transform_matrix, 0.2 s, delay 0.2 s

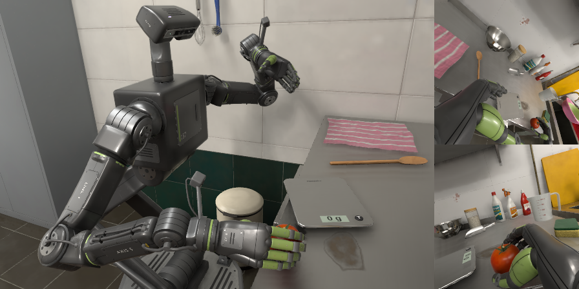R 469 -325 45, 57 68 -46, 82 -43 37, 61, tips 15 7 125, 21 81 126, 4 84 125, -12 78 122, -27 80 109. L 352 116 278, 17 -95 -28, -91 -26 33, 96, tips 15 9 124, 21 -101 125, 4 -102 125, -12 -103 122, -28 -102 104. Camera 557 -839 460, -37 85 -38, 92 38 -4
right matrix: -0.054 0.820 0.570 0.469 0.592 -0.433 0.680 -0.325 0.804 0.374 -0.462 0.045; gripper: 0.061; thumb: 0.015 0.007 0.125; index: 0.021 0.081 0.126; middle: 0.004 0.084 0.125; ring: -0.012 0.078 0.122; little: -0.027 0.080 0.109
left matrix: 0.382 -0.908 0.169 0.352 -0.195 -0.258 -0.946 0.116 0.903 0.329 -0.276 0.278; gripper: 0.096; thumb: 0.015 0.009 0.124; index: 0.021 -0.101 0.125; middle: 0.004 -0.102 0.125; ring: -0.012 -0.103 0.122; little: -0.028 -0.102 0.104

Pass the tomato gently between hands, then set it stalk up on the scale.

right matrix: -0.064 0.809 0.584 0.485 0.628 -0.422 0.654 -0.268 0.776 0.408 -0.481 0.095; gripper: 0.046; thumb: 0.015 0.011 0.125; index: 0.021 0.080 0.126; middle: 0.004 0.083 0.125; ring: -0.012 0.077 0.122
left matrix: 0.404 -0.881 0.246 0.411 -0.279 -0.375 -0.884 0.059 0.871 0.289 -0.397 0.254; gripper: 0.084; thumb: 0.015 0.004 0.124; index: 0.021 -0.097 0.126; middle: 0.004 -0.097 0.125; ring: -0.012 -0.098 0.122; little: -0.028 -0.098 0.106
